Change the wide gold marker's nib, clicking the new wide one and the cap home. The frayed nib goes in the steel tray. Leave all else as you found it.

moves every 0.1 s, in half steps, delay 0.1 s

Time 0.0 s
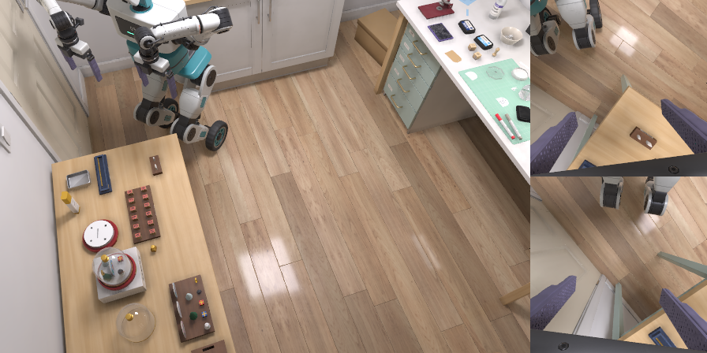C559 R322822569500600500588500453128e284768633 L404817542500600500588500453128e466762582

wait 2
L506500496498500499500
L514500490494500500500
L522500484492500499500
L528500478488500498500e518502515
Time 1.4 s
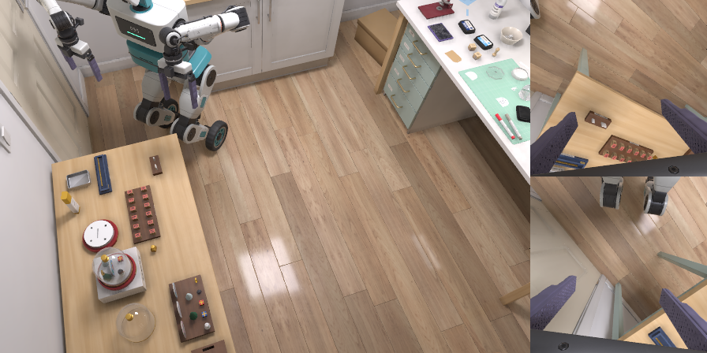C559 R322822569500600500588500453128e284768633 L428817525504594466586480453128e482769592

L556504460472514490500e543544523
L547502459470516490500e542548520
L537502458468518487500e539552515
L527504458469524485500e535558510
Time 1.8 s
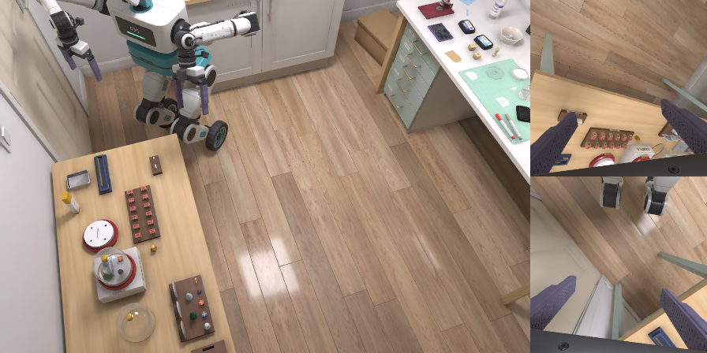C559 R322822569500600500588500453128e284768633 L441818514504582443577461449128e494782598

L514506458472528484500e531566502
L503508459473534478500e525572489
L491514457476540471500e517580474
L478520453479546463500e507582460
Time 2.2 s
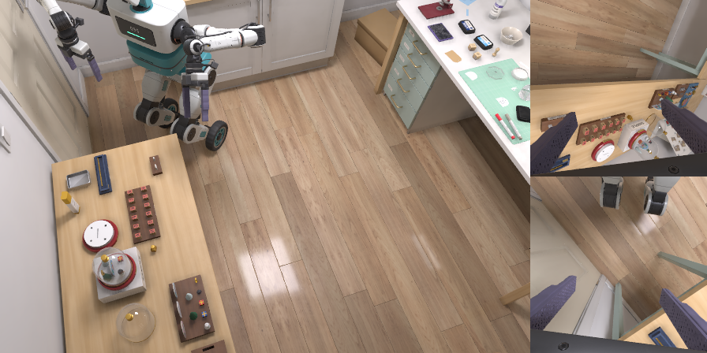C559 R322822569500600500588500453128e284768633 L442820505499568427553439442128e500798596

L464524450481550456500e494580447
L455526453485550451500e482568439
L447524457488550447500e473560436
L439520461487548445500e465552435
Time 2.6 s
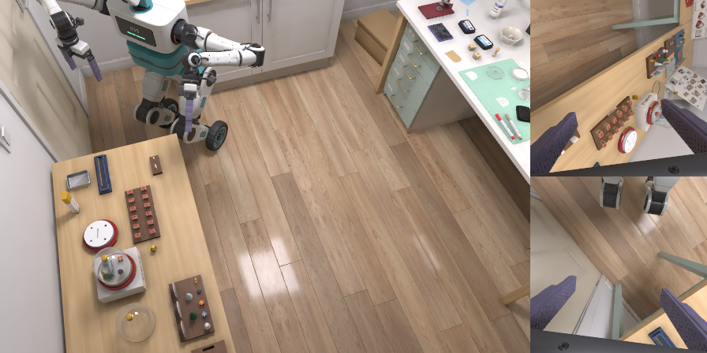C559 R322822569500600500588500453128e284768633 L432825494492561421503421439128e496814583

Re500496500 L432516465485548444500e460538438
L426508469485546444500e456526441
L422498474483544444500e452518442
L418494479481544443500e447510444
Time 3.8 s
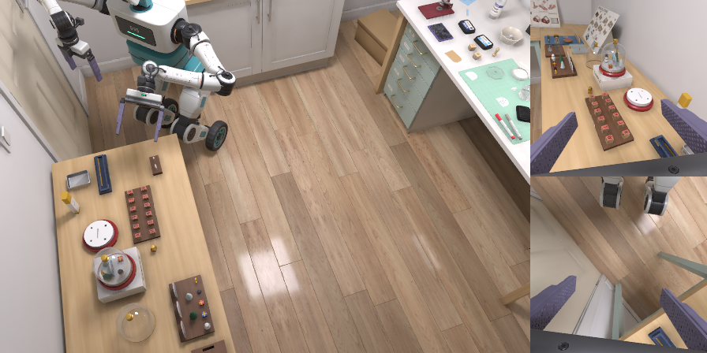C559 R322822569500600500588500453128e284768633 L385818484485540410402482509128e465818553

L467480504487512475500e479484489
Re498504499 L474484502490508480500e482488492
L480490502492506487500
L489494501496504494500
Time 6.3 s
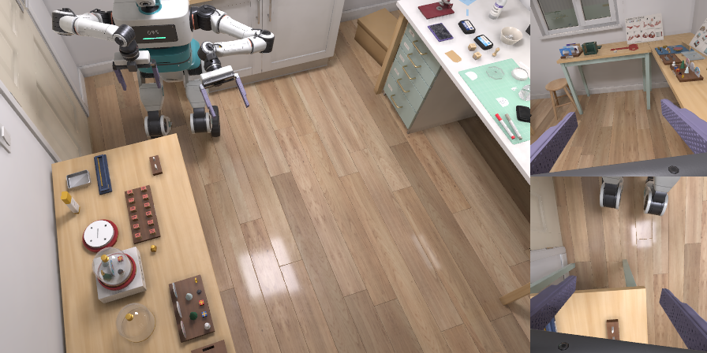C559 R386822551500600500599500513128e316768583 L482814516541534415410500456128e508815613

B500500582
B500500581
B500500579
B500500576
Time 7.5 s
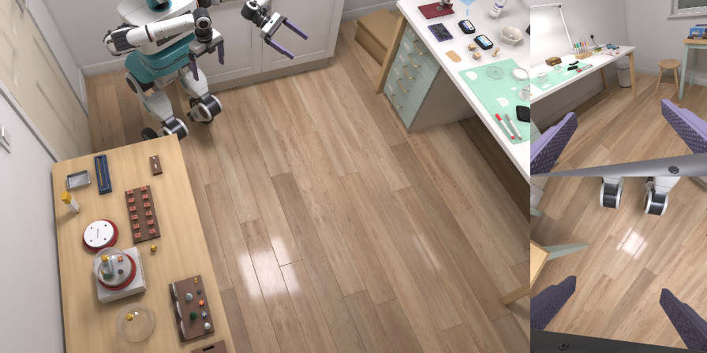C559 R453822577500600500570500571128e381768559 L550814608584534458456500410128e510815705

R501500498 B500500531
B500500523
L501500498 B500500515
R499500497 L499500497 B500500508
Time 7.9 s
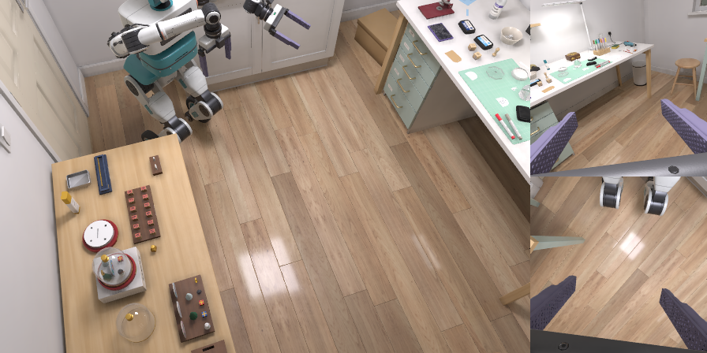C559 R459822583500600500564500576128e389768560 L554814621587534465463500407128e506815715

L499500497
R498500499
hold
hold
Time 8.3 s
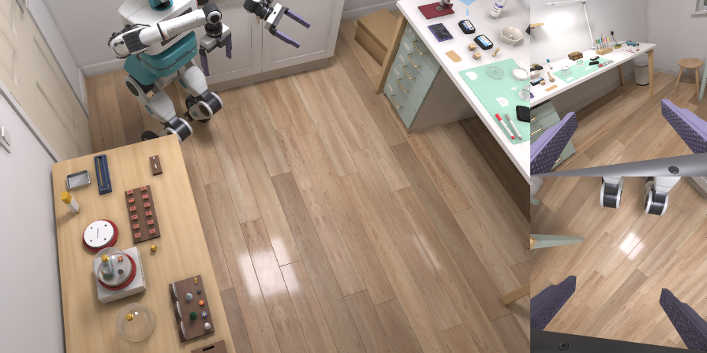C559 R459822583500600500564500577128e389768559 L554814621587534465463500407128e506815715

hold
B501500500
B506500499
B512500499
B519500498
B525500498
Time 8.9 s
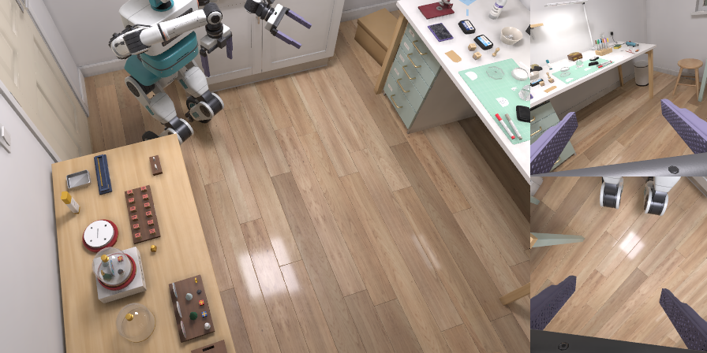C559 R461822581500600500564500577128e391768558 L555813619587534465463500407128e508815713

B531500497
B536500497
B542500496
B547500496
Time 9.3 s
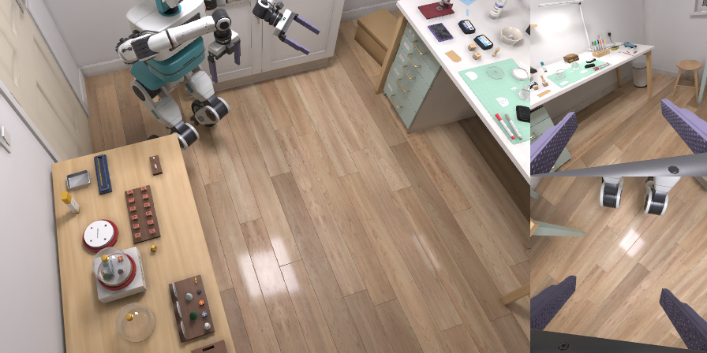C559 R472822571500600500565500576128e403768546 L567813608587534464462500408128e522815700

B551500495
B555499495
B559499494
B562500494
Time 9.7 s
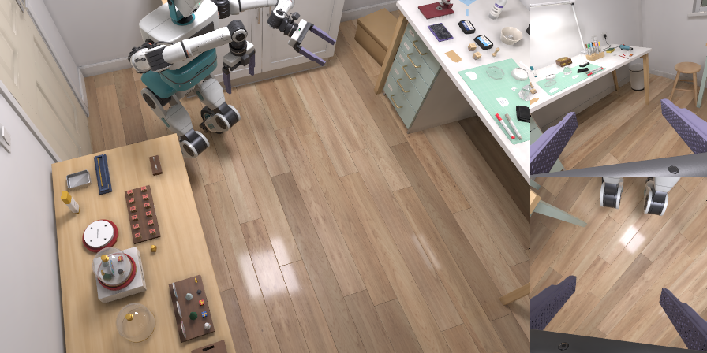C559 R488822554500600500566500575128e420768530 L584813590586534463461500408128e542815682

B565500494
B568500494
B570499493
B571499493
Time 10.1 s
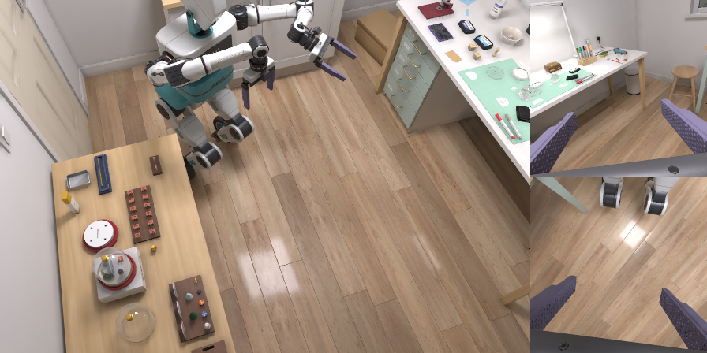C559 R509822533500600500568500574128e440768509 L605814567586534461459500409128e565815659

B571500493
B571500493
B571499493
B570499494
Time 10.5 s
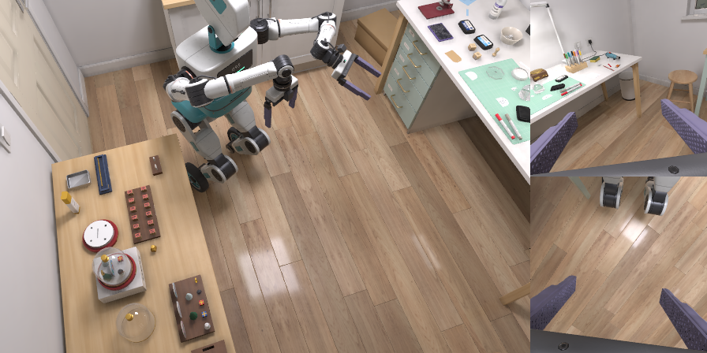C559 R528822512500600500569500572128e456768493 L625814544585534460457500410128e583815641

B568500494
B566500494
B563500494
B560500494
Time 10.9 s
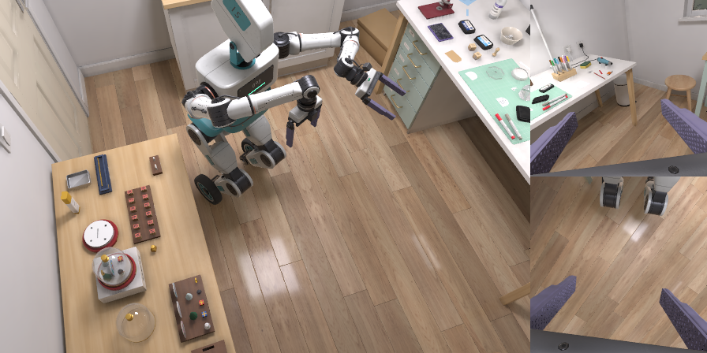C559 R548822490500600500570500571128e476768472 L646814520584534458455500411128e606815617

B557500494
B553499495
B548499496
B543500496
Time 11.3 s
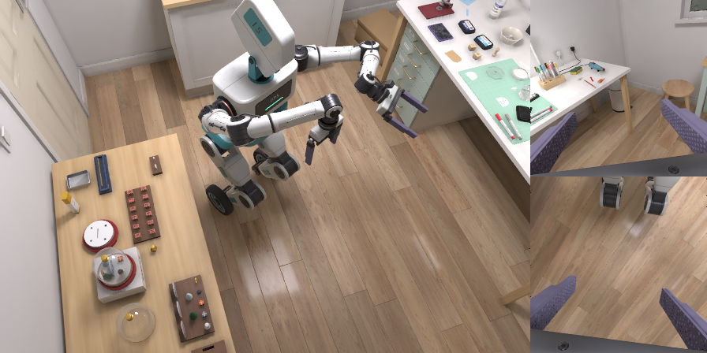C559 R566822468500600500572500570128e496768450 L664814496583534457454500411128e628815592

B538500496
B532500497
B526500498
B520500498
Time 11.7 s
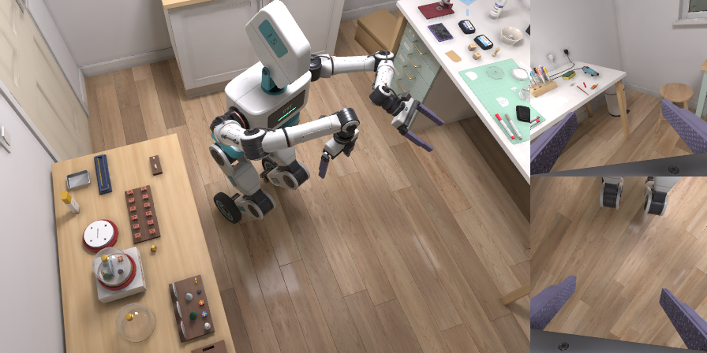C559 R576822457500600500572500569128e503768441 L674814484583534456453500412128e637815582

B515500498
B508500499
hold
hold
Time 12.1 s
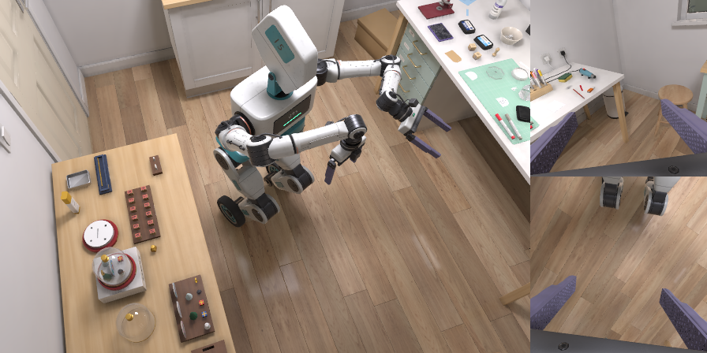C559 R580823451500600500573500569128e507768436 L678814478583534455452500412128e642815577

hold
hold
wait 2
B500500499
B501500496
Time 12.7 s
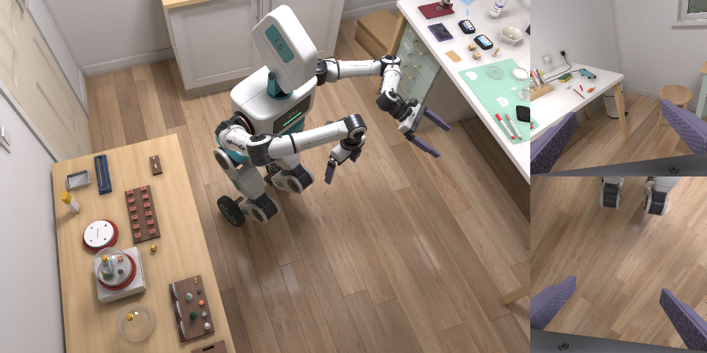C559 R580822452500600500573500569128e507768436 L678814478583534455452500412128e642815577

B503500491
B505500485
B506500479
L499500497 B507500474
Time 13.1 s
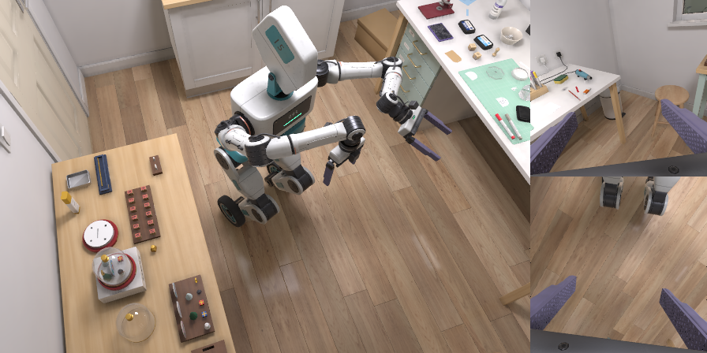C559 R578822448500600500575500566128e504768435 L677814472581534452449500414128e645815570

B509500469
B511499464
B512499459
R498500499 B513499454
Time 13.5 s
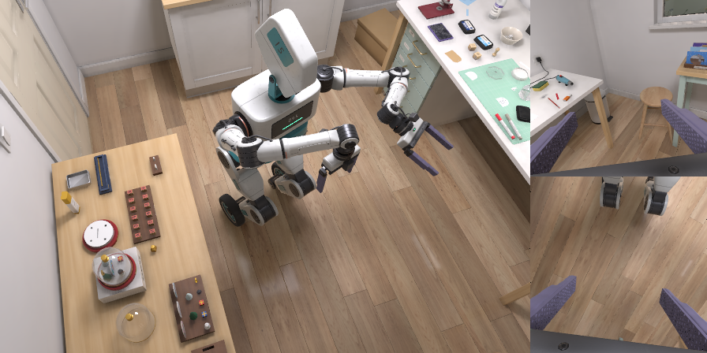C559 R571822439500600500581500558128e495768433 L672814452576534444441500419128e650815551

R498500499 B514500449
L499500497 B516500445
B517499441
B518499437
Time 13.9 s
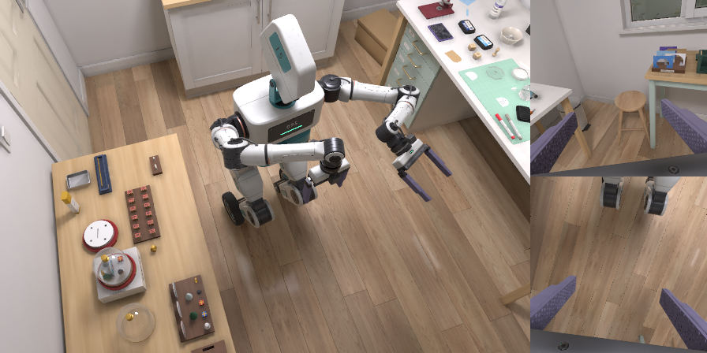C559 R558822425500600500590500544128e482768432 L660814422566534433429500430128e655815522

R498500499 B519499434
B520499431
B521498428
B522498425
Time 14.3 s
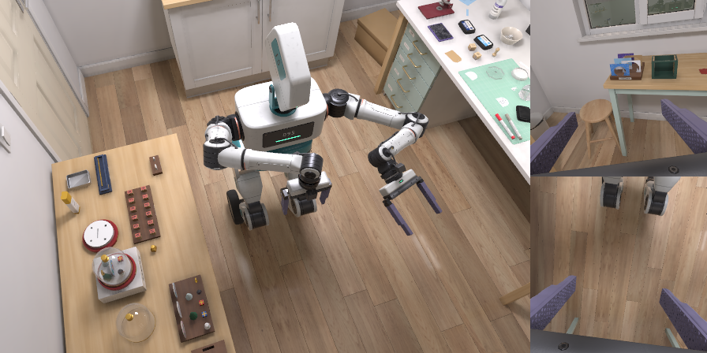C559 R539822411500600500597500524128e465768434 L638814386550534421416500446128e653815485

B522498422
B522498420
B523498419
B524499418
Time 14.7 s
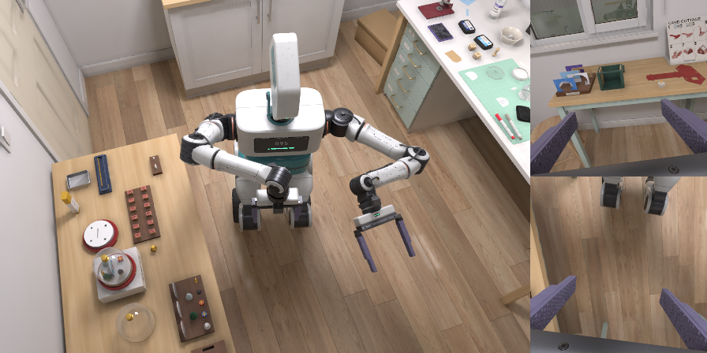C559 R513822401500600500600500500128e447768440 L603814353530534411405500468128e642815444

L498500499 B524499417
B524498416
B524498415
B524498416
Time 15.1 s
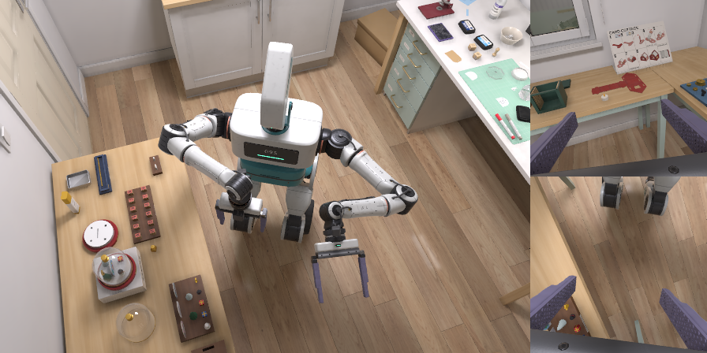C559 R484822396500600500597500475128e430768451 L558814327506534406400500494128e619815405

B524498417
B524498418
B523498419
B523498420
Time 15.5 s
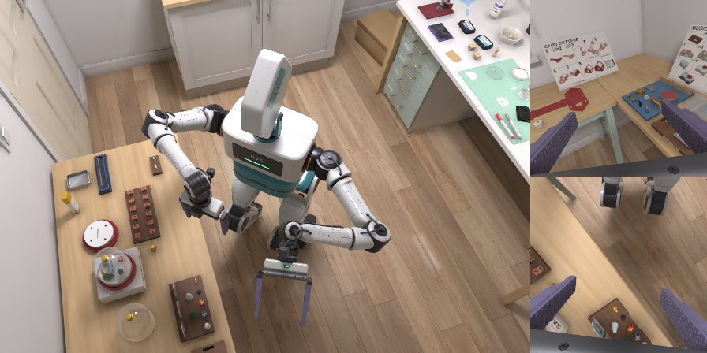C559 R454822400500600500587500451128e417768466 L508814313482534408402500520128e588815373

B522499422
B521499425
B521498428
B520498430
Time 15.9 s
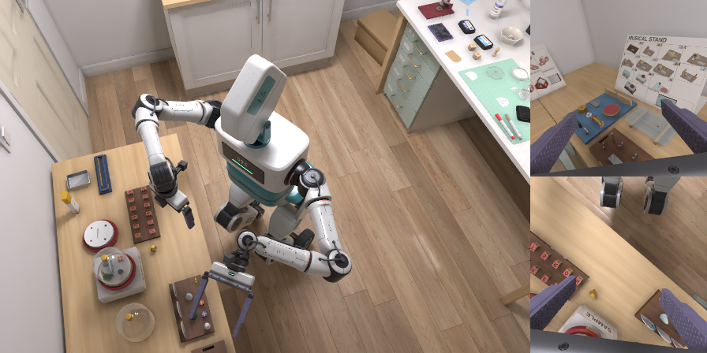C559 R429822409500600500573500431128e409768483 L461814312460534415409500542128e553815352

L500500500 B519499433
B518499437
B517499441
B516499445
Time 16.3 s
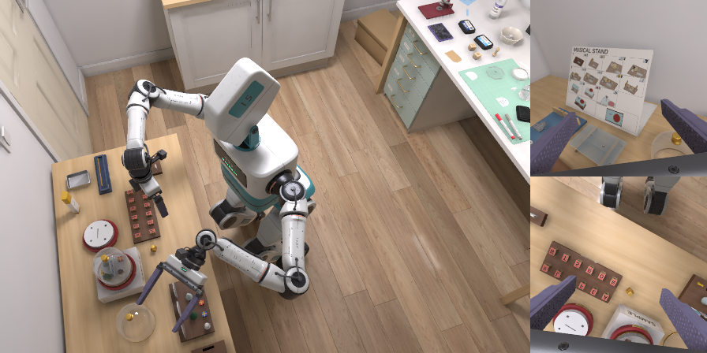C559 R410822422500600500557500418128e405768498 L422814321444534425420500560128e520815342

L502500501 B515500449
B513500454
B512500459
B510499464
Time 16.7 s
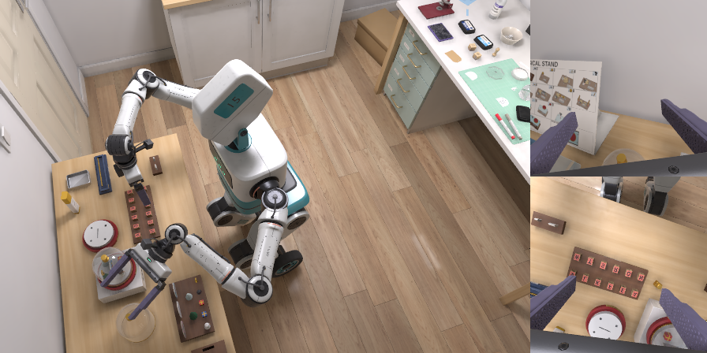C559 R397822434500600500544500410128e404768509 L394814332433534434430500571128e496815337

R501500498 B509499469
B507500474
L503500499 B506500479
B505500485
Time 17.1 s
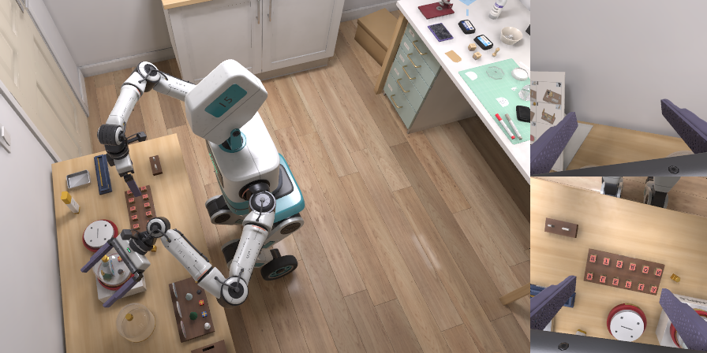C559 R391822441500600500537500407128e404768514 L379814340428534440436500577128e484815337

L501500498 B503500490
R501500498 L501500498
hold
hold
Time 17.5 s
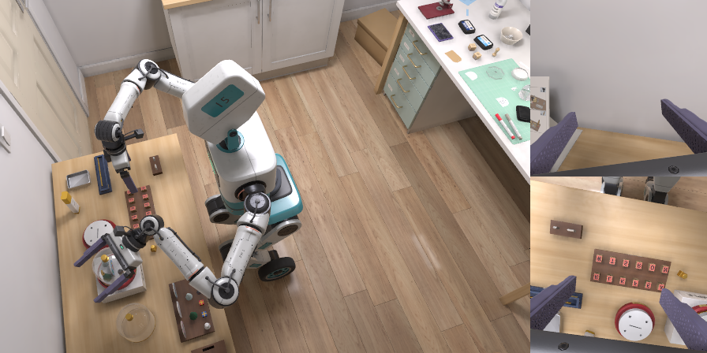C559 R389822444500600500533500406128e404768517 L374814343426534442439500579128e479815337

hold
R492498510500520500460 L492500516500502500460
R485496520500542500460 L485500537501506498460
R480496527500556500460 L475498563501512498460
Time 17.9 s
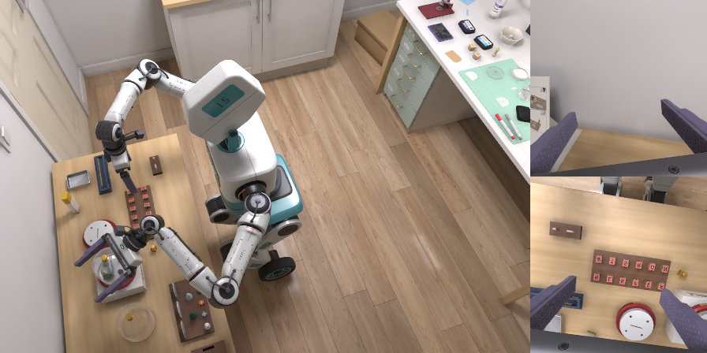C559 R388822445500600500523500403127e404768518 L373814346425534443440500580127e476815338

R480498529500562500460 L466496582501514498460
R479496531500564500460e511486523 L461496597501516498481
R478494533500566500462e514484522 L458498606501518498500
R479494531500566500500e510488520 L458498606501518496500
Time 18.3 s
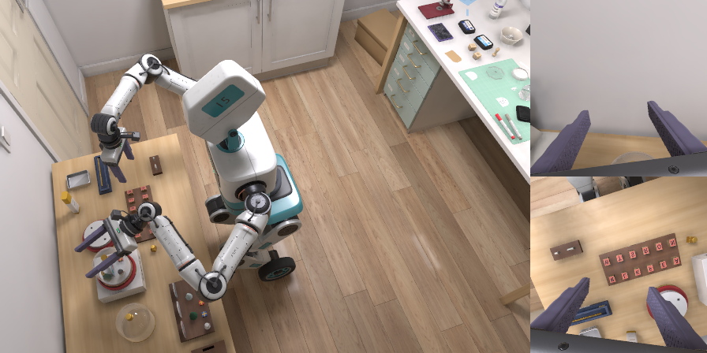C559 R383821452500600500476500403082e406765523 L365813365420536452449501586078e464813344

R477496530500564500500e508490520 L458498606501520496500
R478496528500564500500e509490518 L458496606503520499500
R480496529500564500500e509492516 L458496606503520499500
R479496531500564500500e511492516 L458500606501520498500
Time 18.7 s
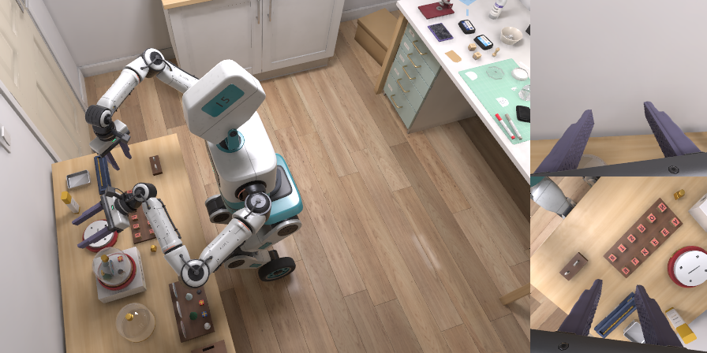C559 R378820459500600500432500427050e408763527 L356812388415538465462500592077e451811354

R479496531500564500500e511490516 L458506606501520498500
R477496530500566500500 L459518602501520498500
R477494530500566500500 L461536597501520498500
R477496530500564500500 L463556587503516499500
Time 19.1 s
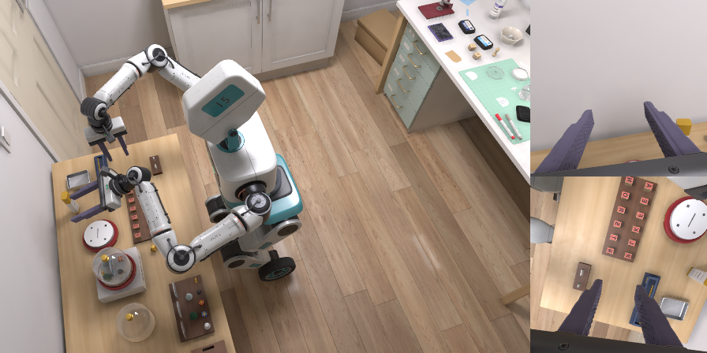C559 R373819466500600500405500469050e410761531 L346815411411540478476501597077e441811365

R479496531502564501500 L467566573503510499500
R479496531502564501500 L471580560501508498500
R477496530500564500500e500502513 L475588551500508500500
R477494530500564500500e499504515 L476592547500508500500
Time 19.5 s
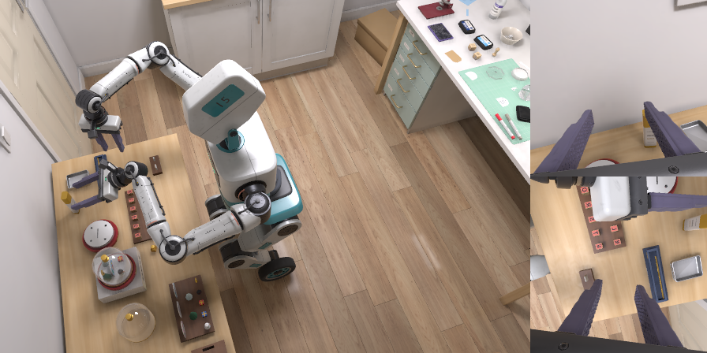C559 R369818472500600500402500518050e411761534 L339831427410542485484500599077e436820374

R479494531500564500500e495508515 L477592545500506500500
R480496529502566501500e496506513 L480588540502506501500
R478498528500564500500e499502510 L482580534501506498500
R481496525500556500500e496508511 L487560525501506498500
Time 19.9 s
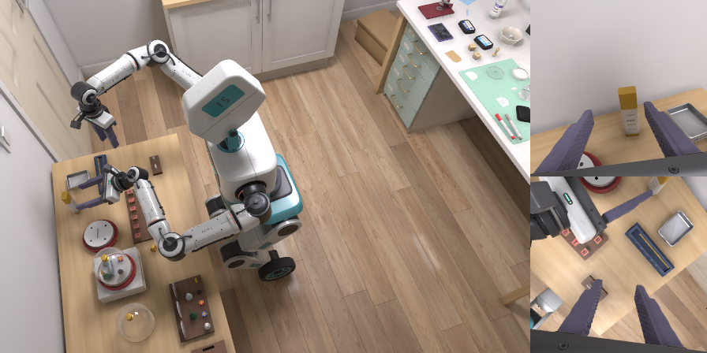C559 R364817478500600500419500558050e411762536 L334849435410542489488500599077e434827379

R486496523500544500500e494510511 L492538518
R492498512502526501500 L495518509
R497500503
hold
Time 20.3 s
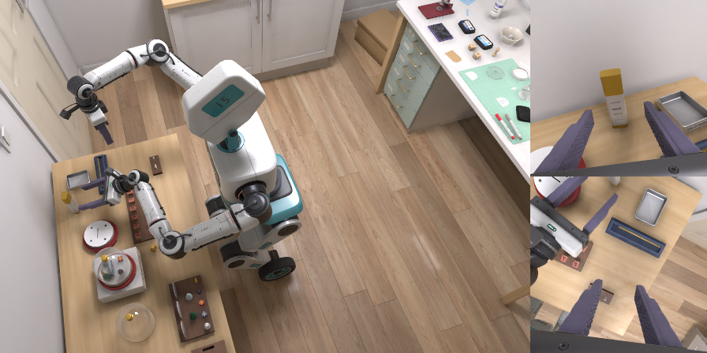C559 R361817483500600500443500582050e410763538 L332858440410542491490500600077e433832382

hold
L487510496500500500490
L471524492500500500477
L456534492500498500500
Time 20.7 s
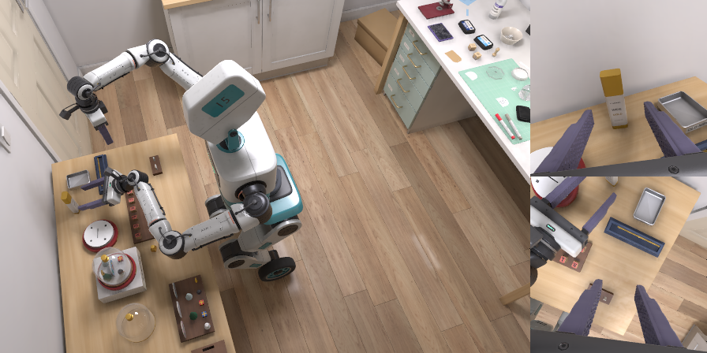C559 R361817483500600500442500582050e410763538 L331859439410542491490500600077e433832382

L446536490
L444534492
L443530494
L451522494
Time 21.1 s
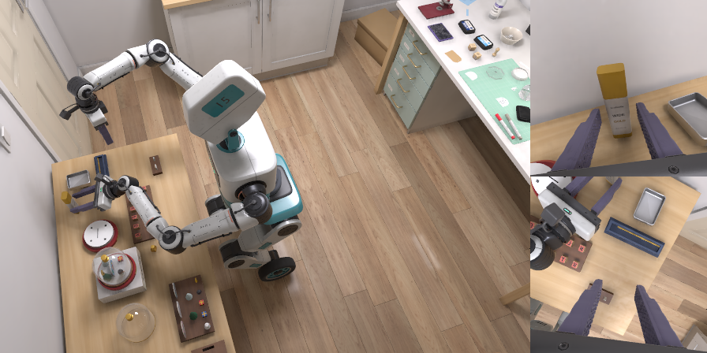C559 R361817483500600500442500582050e410763538 L318868437410542490489500599054e431835391

L463516496
L482510498
hold
hold
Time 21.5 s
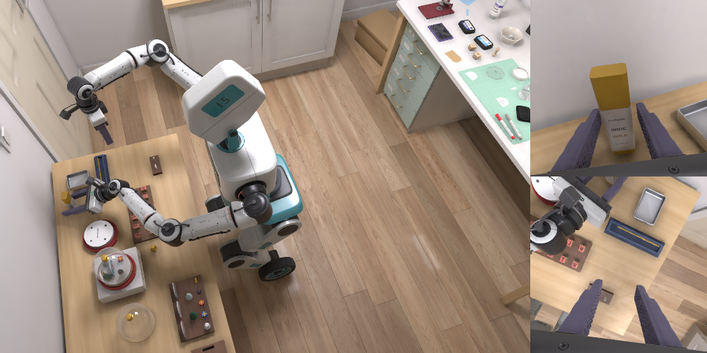C559 R361817483500600500442500582050e410763538 L312871436410542490489500599054e430836395

L500500500500500500460
L500500500500500500460
L500500500500500500460
hold
L500500500500500500460
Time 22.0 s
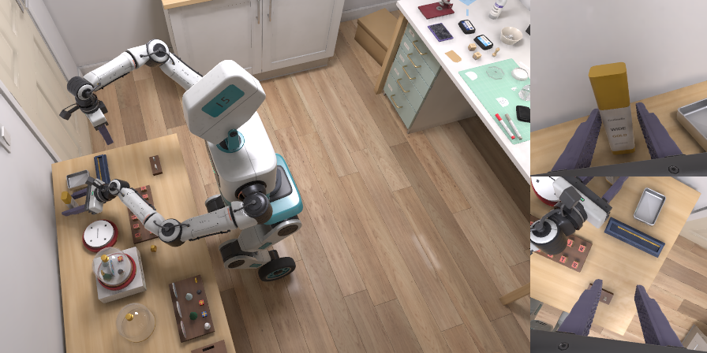C559 R361817483500600500442500582050e410763538 L312871436410542490489500599034e430836395

L500500500500500500490
L500500500500500500490
L500500500500500500490
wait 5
L501482503500504500500
L506460508500508500500
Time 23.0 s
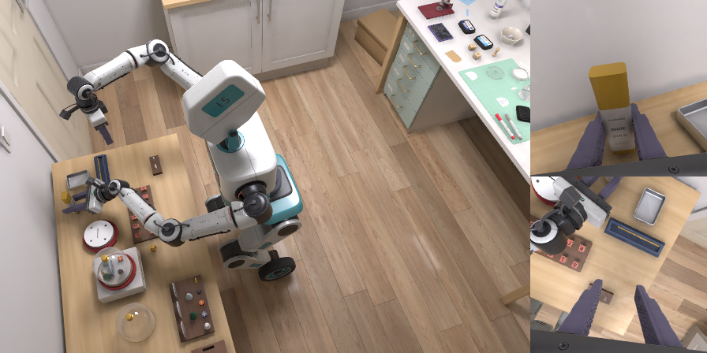C559 R361817483500600500442500582050e410763538 L312869436410542491490500600033e430835394

L510436514500512500500
L517426518500516500500
L527436528500522500500
L535456535500528500500
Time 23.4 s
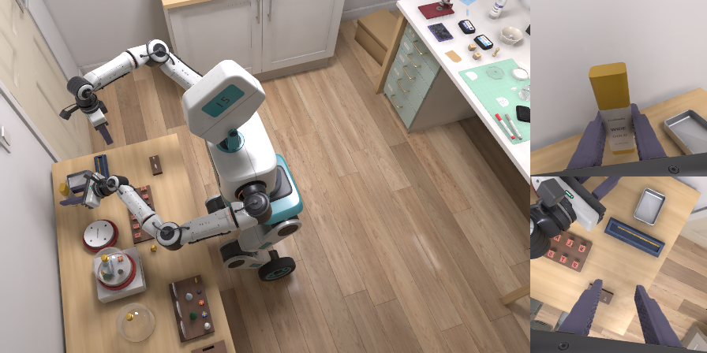C559 R361817483500600500442500582050e410763538 L316855441409542503503500600033e431828387

L544476544500532500500
L551488549500534500500
L556496553500536500500
L557500555500536500500
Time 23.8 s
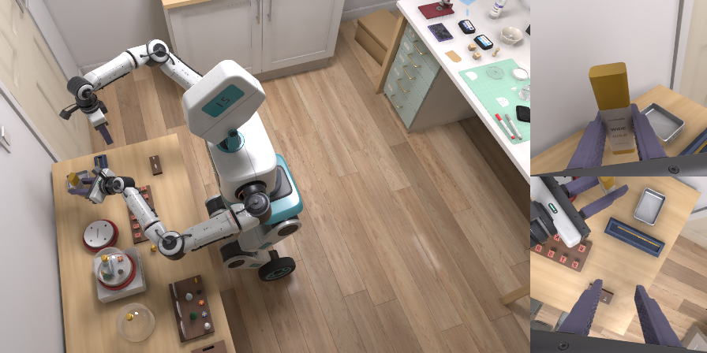C559 R361817483500600500442500582050e410763538 L327852451413542526528500596033e434826377

L559502556500536500500
L559502556500536500500
L560500554501536498500
R501502498 L562500554501536498500
